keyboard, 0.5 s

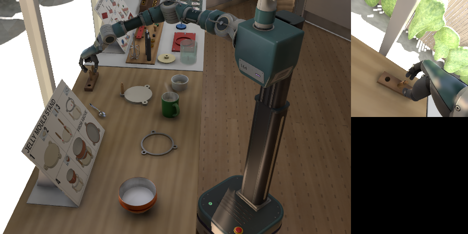R -409 1090 1716, 0 100 0, -99 0 10, 30, tips 14 24 125, 24 69 125, 6 69 125, -10 40 66, -21 39 60. Base. Camera 1168, 1 63 78, 100 -2 0

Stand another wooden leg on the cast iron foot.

> f23
